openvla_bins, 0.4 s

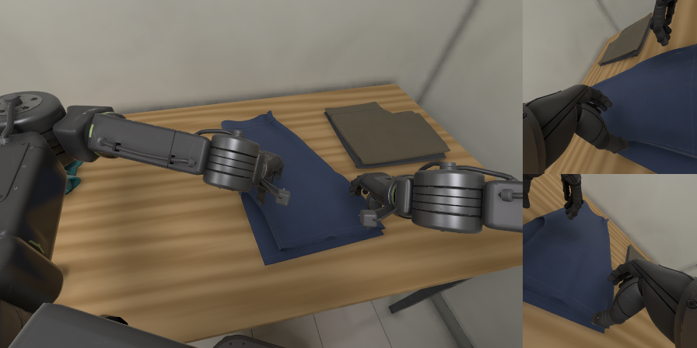R 200 67 485, 1 62 78, -9 -78 62, 60, tips 13 3 104, 17 75 105, 4 76 105, -11 76 102, -24 78 91. L 17 27 518, 2 61 79, -45 72 -54, 60, tips 13 -3 105, 18 -76 105, 4 -76 105, -11 -76 102, -23 -77 91. Base. Head 14 50. Camera 1317, 0 -64 -77

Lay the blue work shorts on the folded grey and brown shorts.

127 128 127 129 131 134 190 128 128 128 128 128 128 128 128 128 128 128 128 128 128 128 126 131 125 127 125 126 190 128 128 128 128 128 128 128 128 128 128 128 128 128 128 128 128 128 128 128 128
